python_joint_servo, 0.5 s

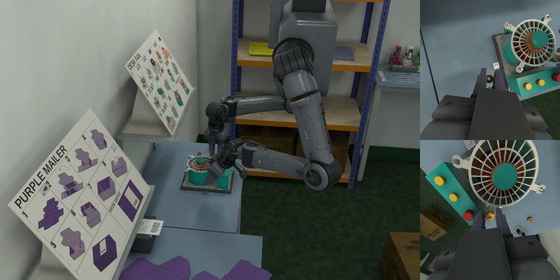R joints -10 -1 -20 105 -35 -97 -17, 319 -70 105, 0 0 -100, 95 -30 0, 27. L joints -26 23 -29 119 4 -53 11, 319 120 105, 49 -21 -85, -40 -92 0, 18. Torso joints 602. Base. Camera 101 1527 1134, 13 -85 -51, -99 -15 0
right.servo_j([-0.182, -0.010, -0.358, 1.839, -0.618, -1.693, -0.299])
right.gripper.move(0.027)
left.servo_j([-0.455, 0.410, -0.515, 2.069, 0.068, -0.931, 0.194])
left.gripper.move(0.018)
torso.move(0.602)
base.move(0.000, 0.000, 0.000)

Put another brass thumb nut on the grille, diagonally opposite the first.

right.servo_j([-0.183, -0.011, -0.356, 1.839, -0.618, -1.693, -0.300])
left.servo_j([-0.143, 0.243, -0.665, 1.961, 0.266, -1.166, 0.121])
left.gripper.move(0.012)
